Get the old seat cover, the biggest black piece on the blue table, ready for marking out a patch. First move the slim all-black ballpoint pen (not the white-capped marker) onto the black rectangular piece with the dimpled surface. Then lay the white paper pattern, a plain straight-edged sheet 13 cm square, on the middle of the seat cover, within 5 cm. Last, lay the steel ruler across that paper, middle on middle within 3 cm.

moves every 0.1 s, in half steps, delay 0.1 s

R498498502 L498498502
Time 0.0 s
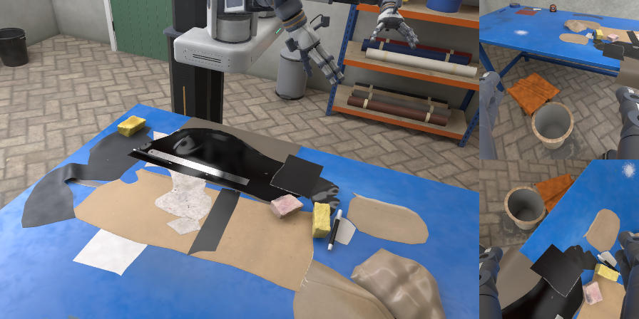C539 R561607478556582488528468409126t500425646i512574647m488574647e520564508 L645615573491539408401501510126t500575645i512426647m488426647e627590637

hold
hold
L500498500
hold
R500496500
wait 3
R498498500t500501500i500499500m500499500
R493498497500504500500t500509500i500491500m500491500
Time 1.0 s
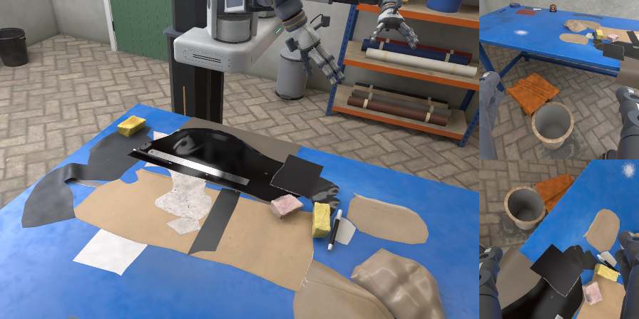C539 R561607477556582488528468409126t500425646i512574647m488574647e520564508 L645615573491539408401501510126t500575645i512426647m488426647e627590637

R488498490500510500500t500512500i500488500m500488500
R478496478500520500500t500511499i500489499m500489499
R469496467502528500500t500508499i500490499m500490499
R462496462502532498500t500506500i500489500m500489500
R458496461500536498500t500506500i500488500m500488500
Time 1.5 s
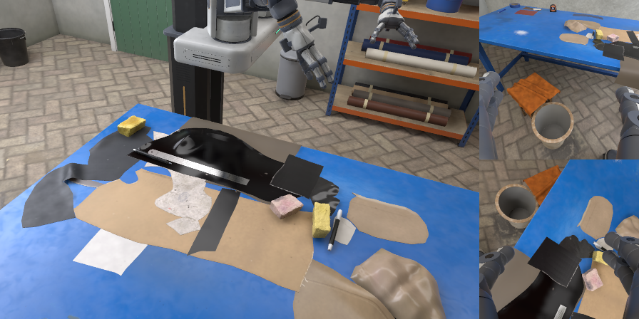C539 R556607472553582481513469406100t500440645i512557646m488557646e518564508 L645615573491539408401501510126t500575645i512426647m488426647e627590637

R458496461500538498500t500506500i500488499m500488499
R458496461500538500500t500507500i500488494m500488494
R458496463502538498500t500508500i500487488m500487488
R457496465500538498500t500509499i500487486m500487486
R457496467500538498500t500509495i500489490m500489490
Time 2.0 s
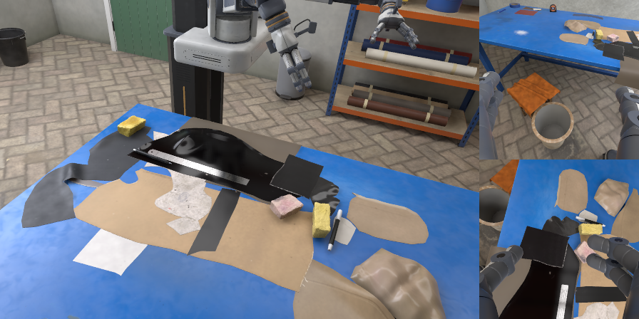C539 R545607461545582464480470407068t500451646i512536638m488536638e513564507 L645615573491539408401501510126t500575645i512426647m488426647e627590637

R458496469500538498500t500509491i500490495m500490495
R458496471500538498500t500510489i500491499m500491499
R458496473500538498500t500512489i500495500m500495500
R459496475500538498500t500510493i500495500m500495500
R459496475500538498500t500507496i500495500m500495500
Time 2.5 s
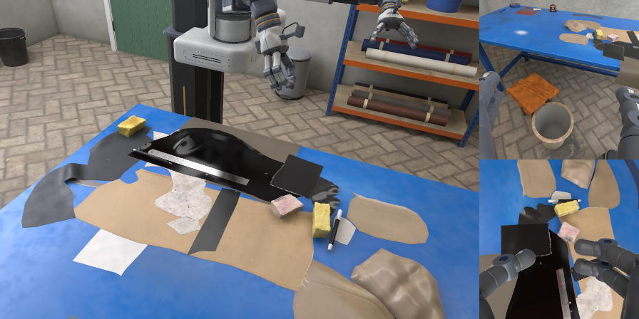C539 R533606452532581451449471419037t500468632i512523631m488523631e510564507 L645615573491539408401501510126t500575645i512426647m488426647e627590637

R459496477498538498500t500505499i500496500m500496500
R459496479498538498500t500505500
R460496481498536498500t500503500
R458496483498536498500t500504499i500498499m500498499
R459496485498538498500t500503500i500500499m500500499
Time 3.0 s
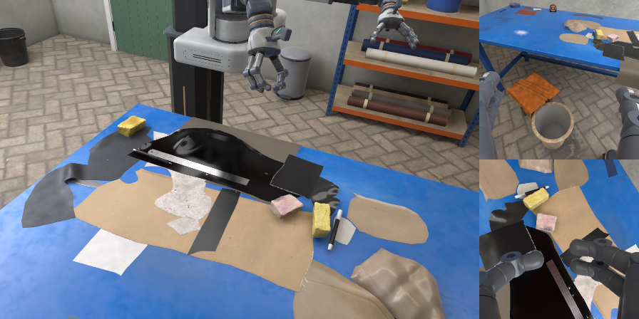C539 R522606446515580442425471441025t500476630i512518631m488518631e510564506 L645615573491539408401501510126t500575645i512426647m488426647e627590637

R459496487498538498500t500502499i500499499m500499499
R459496487498538498500t500504498i500497499m500497499
R459496489496538499500t500501500i500500501m500500501
R460496491496538499500t500501501i500502501m500502501
R460496493496538499500i500502501m500502501
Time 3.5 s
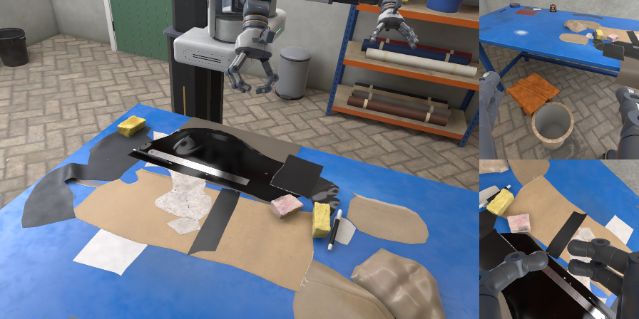C539 R511606443496578438409471470020t500480629i512517630m488517630e510564505 L645615573491539408401501510126t500575645i512426647m488426647e627590637

R458496494496538499500
R458498496496538499500
R457498498496538499500
R457496500496538501500
R459496499496538501500
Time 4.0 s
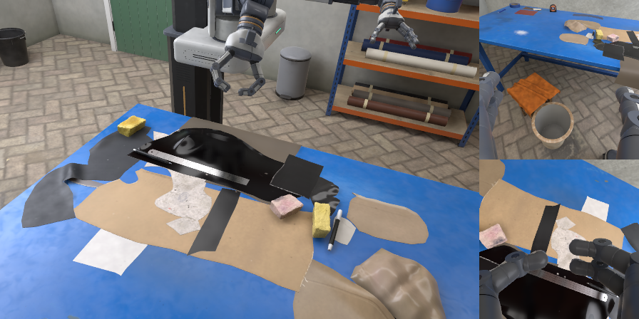C539 R499605441476576440404472504021t500480629i512518631m488518631e511565502 L645615573491539408401501510126t500575645i512426647m488426647e627590637

R460496501496538501500
R458498504496538501500
R458496506496536501500
R459496508496536501500
R457496510496538503500
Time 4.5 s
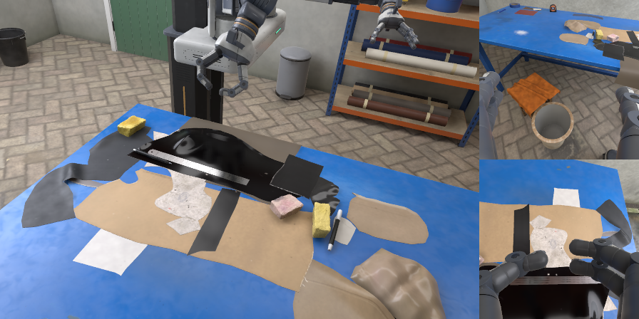C539 R488605442456574449411473536021t500480629i512518631m488518631e512565498 L645615573491539408401501510126t500575645i512426647m488426647e627590637

R457496510494538503500
R457496512494538503500
R458498514496538503500
R458498516497538505500
R459498518497538505500
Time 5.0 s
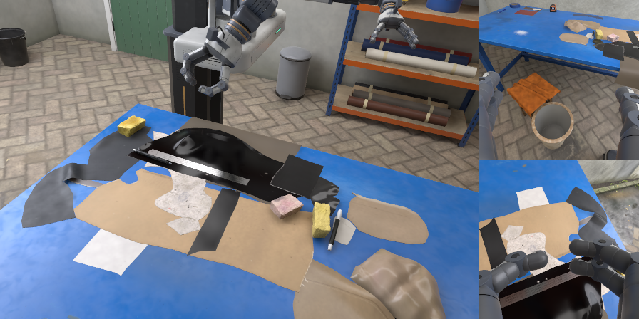C539 R477605445439571464429473566021t500480629i512518631m488518631e511566493 L645615573491539408401501510126t500575645i512426647m488426647e627590637

R457496518497538505500
R457496520497536505500
R457496522497536505500
R458498524497538505500
R456498525497538505500
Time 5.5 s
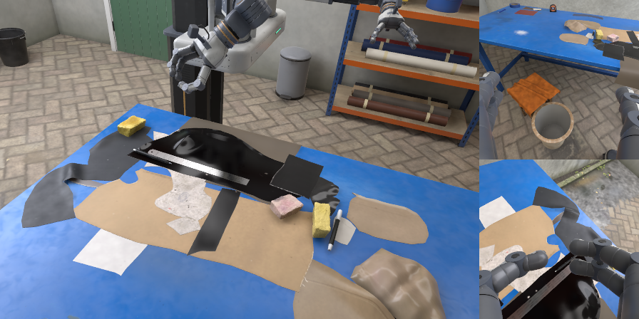C539 R466604451428567484456473586021t500480629i512518631m488518631e508567486 L645615573491539408401501510126t500575645i512426647m488426647e627590637

R454496527497538507500
R455496531497538507500
R457496532497538507500
R455498533499536506500
R455498533499536506500
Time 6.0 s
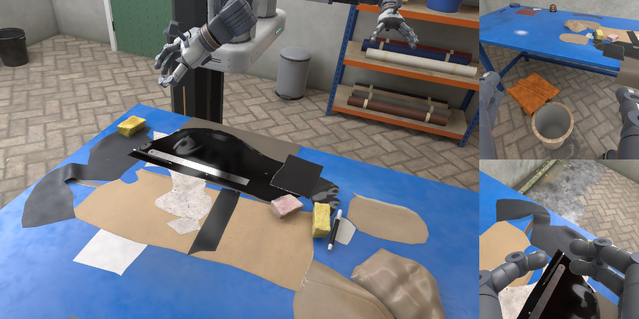C539 R454604459423563508489474596021t500480629i512518631m488518631e502569479 L645615573491539408401501510126t500575645i512426647m488426647e627590637

R456498535500538508500
R460496536501536508500
R463496533501530506500
R472496526501522504500
R481496518500514502500
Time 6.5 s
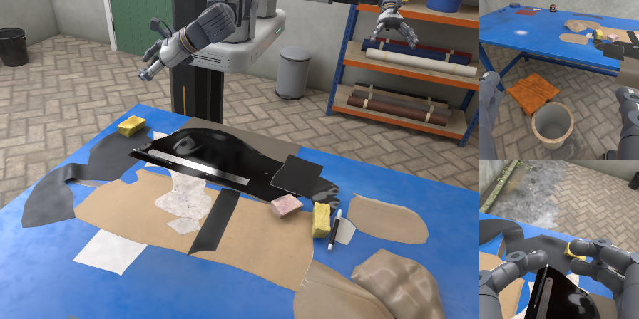C539 R444603468425558531520474595021t500480629i512518631m488518631e492571474 L645615573491539408401501510126t500575645i512426647m488426647e627590637

R491498508500508502500
hold
R500498502500500500500
hold
hold
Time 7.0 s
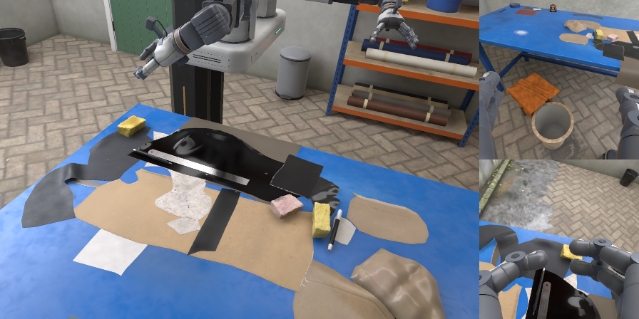C539 R442603469426557535525474593021t500480629i512518631m488518631e490571473 L645615573491539408401501510126t500575645i512426647m488426647e627590637

R498502500 L498502502
R498512500e500514500 L500512502e500514500
R498522502e500526500 L500522502e500524500
R500532502e500534500 L500530502e500534500
R500538502e500540500 L498538502e500540500
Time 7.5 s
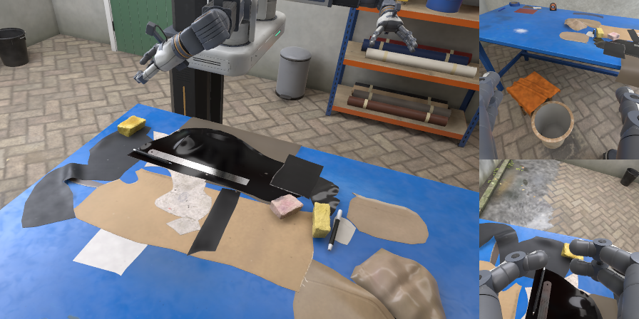C539 R442607469426557535524474594021t500480629i512518631m488518631e489574473 L645618573491539408401501510126t500575645i512426647m488426647e627593637

R500548502e500550500 L498548502e500550500
R500552502e500554500 L500554500e500554500
R500550502e500552500 L500550500e500552500
R500544500e500546500 L500544500e500546500
R498542500e500546500 L498544502e500546500
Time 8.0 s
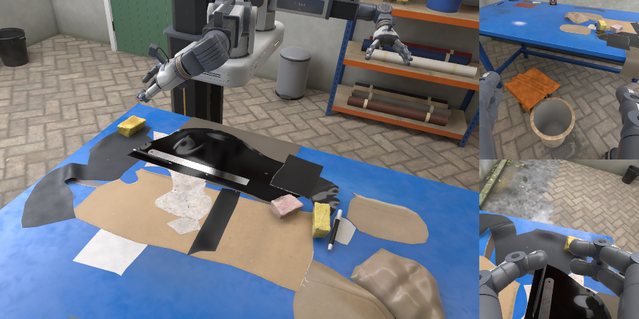C539 R442620469426557535524474594021t500480629i512518631m488518631e490587473 L645631573491539408401501510126t500575645i512426647m488426647e627605637

R498542502e500546500 L498544502e500546500
R498544502e500546502 L500544502e500546500
R500544502e500546500 L500542502e500544500
R500540502e500542500 L500540502e500542500
R500536502e500540500 L500538502e500540500
